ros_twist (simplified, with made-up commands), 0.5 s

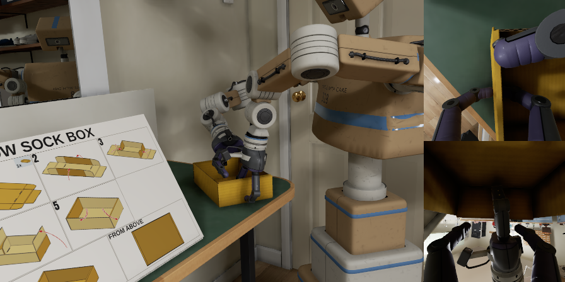R 418 101 87, -14 89 -43, -99 -15 0, 80, tips 0 -52 147, 0 45 148. L 418 113 5, 18 -6 -98, 13 -99 8, 3, tips 0 11 130, 0 -8 129. Base. Camera 660 1043 379, -17 -96 -21, -98 18 -6

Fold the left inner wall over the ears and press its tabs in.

right_twist: {linear: {x: -0.002, y: 0.000, z: -0.035}, angular: {x: 0.03, y: 0.00, z: 0.00}}
right_gripper: {position: 0.100}
right_thumb: {thumb_x: 0.000, thumb_y: -0.034, thumb_z: -0.002}
right_index: {index_x: 0.000, index_y: 0.059, index_z: 0.000}
left_twist: {linear: {x: 0.001, y: -0.001, z: 0.001}, angular: {x: 0.00, y: 0.00, z: 0.00}}
left_gripper: {position: 0.001}
left_thumb: {thumb_x: 0.000, thumb_y: 0.000, thumb_z: 0.000}
left_index: {index_x: 0.000, index_y: 0.000, index_z: 0.000}
cmd_vel: {linear: {x: 0.000, y: 0.000}, angular: {z: 0.000}}
